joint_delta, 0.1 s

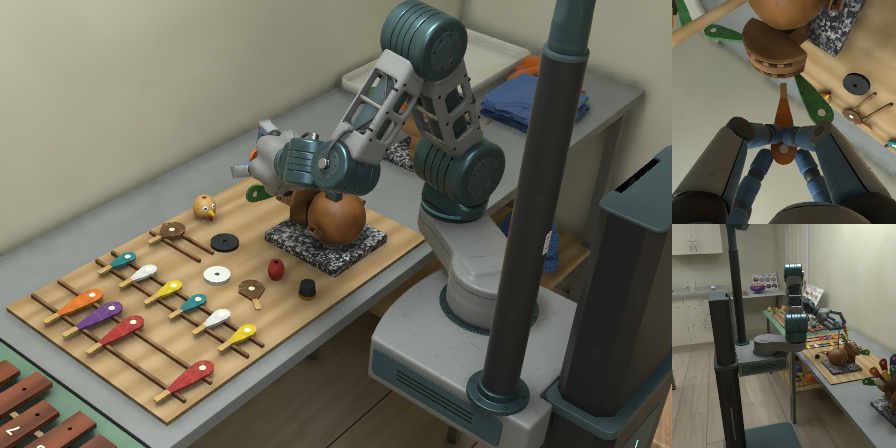R joints 32 -110 17 135 70 29 -23, 514 34 213, 74 -45 -50, 47 88 -9, 26, tips 0 -13 156, 9 0 157, 0 32 158, -32 0 158. Torso joints 586. Base. Camera -515 1151 1114, 51 -66 -56, -76 -64 6

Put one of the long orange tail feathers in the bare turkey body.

R502499513508498491508485t500502499i497500498m500495499r505500499 B500500500
